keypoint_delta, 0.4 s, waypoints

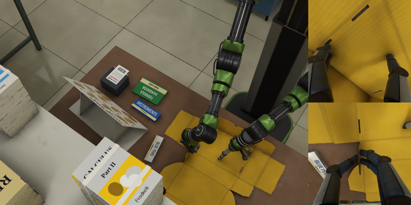R 126 1655 749, 2 100 -1, 84 -2 -54, 0, tips 0 -7 144, 12 6 146, -12 6 145. L 351 1714 738, 0 100 0, -97 1 -25, 126, tips 0 75 145, 12 -74 146, -12 -74 146. Base. Camera 1730, -3 85 52, 100 3 0

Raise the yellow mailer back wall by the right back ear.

R544505545480498481478499478t500528481i500475485m500476487 L503518501508499503491500499t500493503i500519505m500519505 B500500500
